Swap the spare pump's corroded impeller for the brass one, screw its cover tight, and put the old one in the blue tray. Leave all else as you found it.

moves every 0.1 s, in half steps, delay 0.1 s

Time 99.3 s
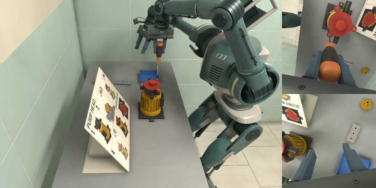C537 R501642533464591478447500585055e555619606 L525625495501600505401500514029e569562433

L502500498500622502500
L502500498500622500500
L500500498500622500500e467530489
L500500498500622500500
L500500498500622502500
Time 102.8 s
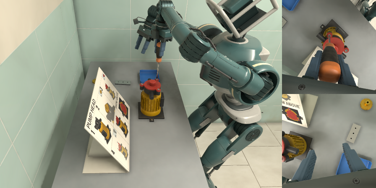C537 R501642533464591478447500585055e555619606 L525627494495600497561500421029e548585425

L500510500498376500500
L502510500498376500500
L500510500500374498500
L500510500500374498500
L502510500498374498500e519474508
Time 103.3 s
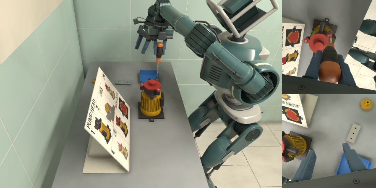C537 R501642533464591478447500585055e555619606 L525627494501600495598500521029e553578428

L502510502498376500500e523472508
L502510502498376500500e524474506
L500510502500374498500e524474506
L500510502500374498500
L500510502500376498500
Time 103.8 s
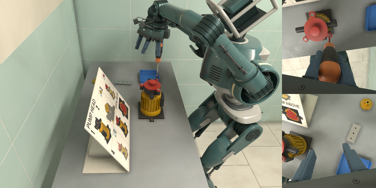C537 R501642533464591478447500585055e555619606 L525627495505600500512499599029e560570429

L500510502500376498500
L500510502500374498500
L500510504500374498500e540468523
L498510504500374498500e544468530
L498510502500376498500
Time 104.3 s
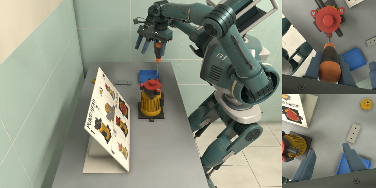C537 R501642533464591478447500585055e555619606 L525627495502600505416499554029e570562433

L498510502500376498500e536480525
L498512502500374498500e532484525
L498512500500382498500
L498512500500424500500
L500512502500470500500
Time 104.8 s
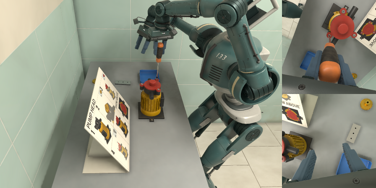C537 R501642533464591478447500585055e555619606 L525627495497600505409500460029e577558439

hold
L498512500
L498510500
L498502500
L500492500500506500500
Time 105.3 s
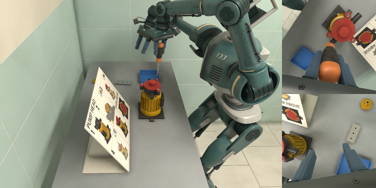C537 R501642533464591478447500585055e555619606 L525627495497600505414500449029e579557440

L500490502500548500500
L502490500500594500500
L500496500500616500500
L500498500500622502500
L502500500500622502500
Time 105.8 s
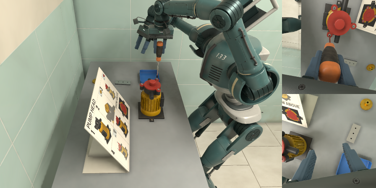C537 R501642533464591478447500585055e555619606 L525625495501600505403500525029e570561433

L502500498500622500500
L502500498500622500500e463530485
L500500498500622500500
L502500498500622502500
L500500498500622502500
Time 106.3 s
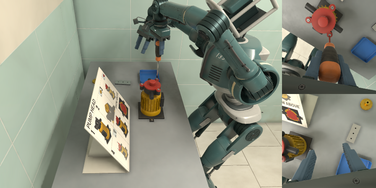C537 R501642533464591478447500585055e555619606 L525625495505600502469500595029e562568429

L500500498500622500500e476526498
L500500500500622500500
L500500500500622502500
L498500498500622502500
L498500498500622500500
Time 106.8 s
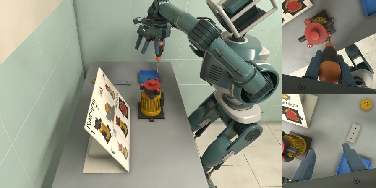C537 R501642533464591478447500585055e555619606 L525625494503600496572500569029e555575428

L498500500500622500500e486522497
L500500500500622500500
L500500500500622502500
L498500500500622502500
L498500500500624502500
